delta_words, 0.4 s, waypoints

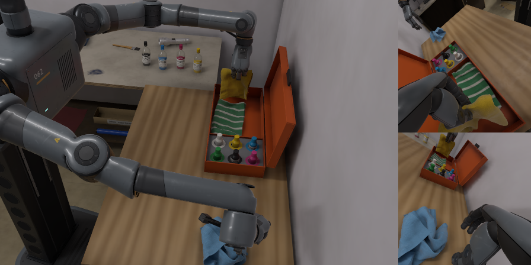R 160 889 556, 0 100 1, 60 -1 80, 51, tips 17 13 124, 27 80 125, 6 80 125, -13 40 67. L 179 854 1283, 4 94 35, 9 -35 93, 0, tips 15 -33 124, 24 -50 125, 6 -50 124, -14 -43 56. Base. Camera 1027, 3 67 74, 100 -4 0

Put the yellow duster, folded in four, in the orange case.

R right 0 open 1t500500500i500500500m500500500r500501500 L down 36 away 6 tipaway 2 close 1t504477491i499512495m500508495r500500500 B500500500
